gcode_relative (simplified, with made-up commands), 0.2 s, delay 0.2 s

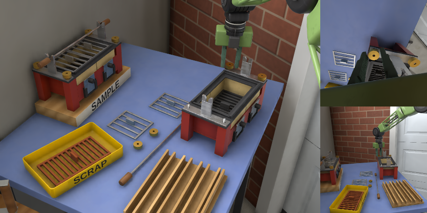R 1018 -199 126, 0 0 -100, -45 -89 0, 34. Base. Camera 66 416 797, 74 -29 -60, -35 -93 1

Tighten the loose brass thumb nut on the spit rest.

G91 G1 X0.0 Y0.0 Z0.0 A0.0 B0.0 C0.2 S0.0
